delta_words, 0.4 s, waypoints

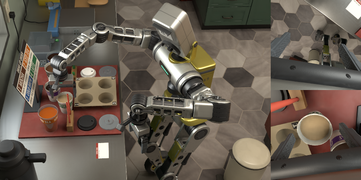R -324 1338 1322, 0 100 0, -100 0 -7, 100. L 39 1210 950, 0 100 0, -40 0 92, 110. Base. Camera 1461, 2 70 71, 100 -3 0

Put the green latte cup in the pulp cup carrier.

R right 2 down 30 away 1 tipaway 0 B500500500
